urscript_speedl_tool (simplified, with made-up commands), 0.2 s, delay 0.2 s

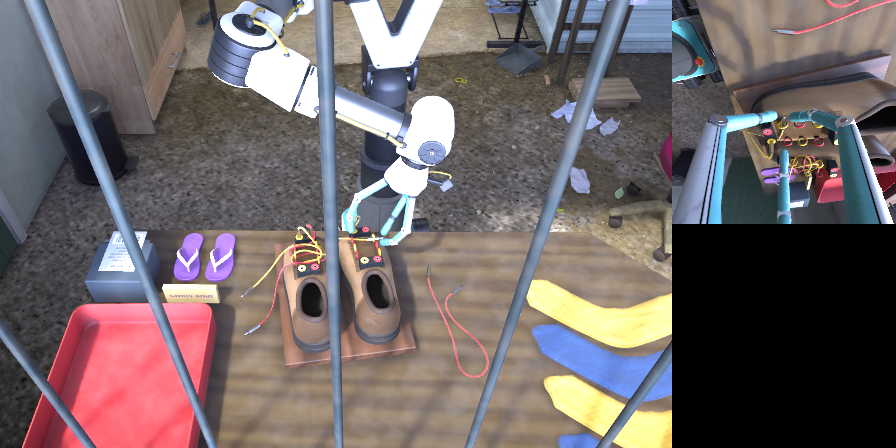R 75 927 853, -29 95 -7, -53 -22 -82, 50, tips 0 -19 198, 13 8 197, -52 30 200. Base. Camera 1835, -1 72 69, 100 2 0

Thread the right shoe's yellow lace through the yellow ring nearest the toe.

speedl(in_tool([-0.005, 0.001, 0.004, 0.01, -0.01, 0.04]), a=5)
rq_move(184)
set_thumb([0.000, 0.000, 0.000])
set_index([0.000, 0.000, 0.000])
set_middle([0.000, 0.000, 0.000])
set_base([0.000, 0.000, 0.00])
